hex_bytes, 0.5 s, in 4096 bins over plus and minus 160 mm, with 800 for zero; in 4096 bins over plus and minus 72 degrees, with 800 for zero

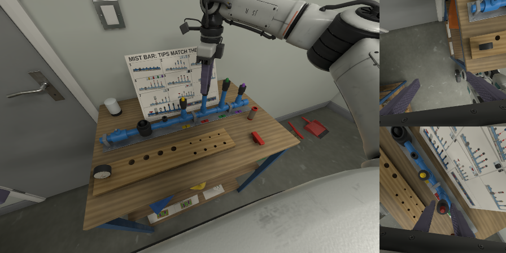R 66 287 467, 0 100 0, 37 0 93, 41. L -444 279 38, 0 100 0, 95 0 31, 128. Base. Head -18 49. Camera 468, 0 75 66, 100 0 0

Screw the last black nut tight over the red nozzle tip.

7F98048027FE8013C4AE7800800800800800800000800800800800800
